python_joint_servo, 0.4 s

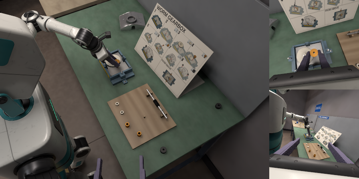R joints -31 34 65 134 -45 81 -55, 280 -266 234, 47 87 -12, 88 -45 14, 128. L joints 83 64 -81 123 -114 78 56, 496 258 71, 47 -3 -88, -7 -100 0, 35. Torso joints 338. Base. Camera 250 -445 936, 25 48 -84, 88 -48 -2
right.servo_j([-0.534, 0.599, 1.126, 2.344, -0.784, 1.420, -0.961])
right.gripper.move(0.128)
left.servo_j([1.451, 1.118, -1.406, 2.145, -1.984, 1.366, 0.983])
left.gripper.move(0.035)
torso.move(0.338)
base.move(0.000, 0.000, 0.000)

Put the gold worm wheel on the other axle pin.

left.servo_j([1.428, 1.119, -1.417, 2.146, -2.011, 1.346, 0.989])
left.gripper.move(0.000)
